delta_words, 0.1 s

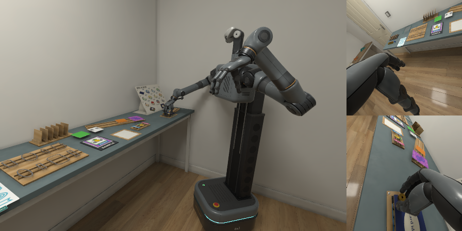R -31 420 1580, 0 100 0, -87 0 -50, 22, tips 19 28 124, 25 66 124, 6 66 124, -13 41 58. L 215 81 691, 0 100 0, 97 0 25, 96, tips 17 13 122, 29 -106 123, 6 -107 125, -18 -107 121. Base. Camera 1257, 1 27 96, 100 -3 0

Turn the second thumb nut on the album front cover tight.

R right 0 close 8t498505500i500497500m500495500r500499509 L right 0 B500500500
